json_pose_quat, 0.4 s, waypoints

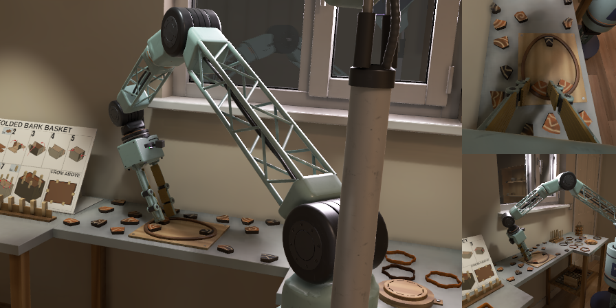R 624 -571 44, -44 7 -90, 17 99 0, 51. Base. Camera -64 946 586, 29 -93 -21, -95 -31 5
{"arm": {"position": [0.624, -0.571, 0.044], "rotation": [0.226, -0.081, -0.971, -0.017], "gripper": 0.051}, "base": [0.000, 0.000, 0.000]}

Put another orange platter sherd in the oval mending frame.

{"arm": {"position": [0.629, -0.569, 0.066], "rotation": [0.212, -0.041, -0.976, -0.026], "gripper": 0.059}}
